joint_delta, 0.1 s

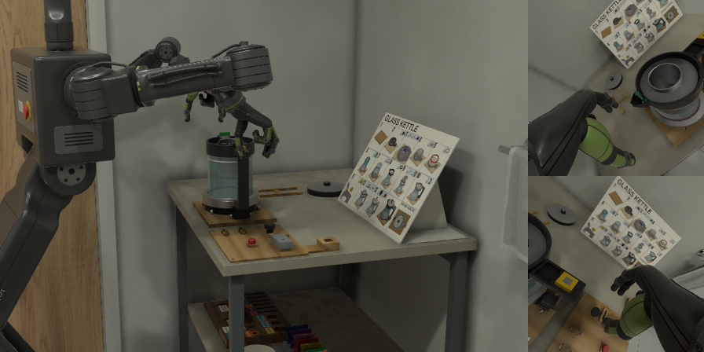R joints 102 29 -104 114 59 -82 99, 485 -73 209, 0 1 -100, 99 -17 -1, 47, tips 15 16 124, 24 78 125, 7 78 125, -10 41 64, -22 40 57. L joints 48 50 -24 110 61 -92 15, 498 273 249, -2 2 -100, -94 35 2, 82, tips 15 2 125, 24 -96 125, 6 -95 126, -10 -40 66, -21 -39 59. Torso joints 453. Base. Camera -401 -1772 623, 46 86 -24, 88 -47 0

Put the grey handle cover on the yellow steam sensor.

R462555464529435519505501t500500500i500500500m500500500r500499501l500500502 L500501500499500500499499t500500500i500500500m500500500r500500500l500500500 B500500500
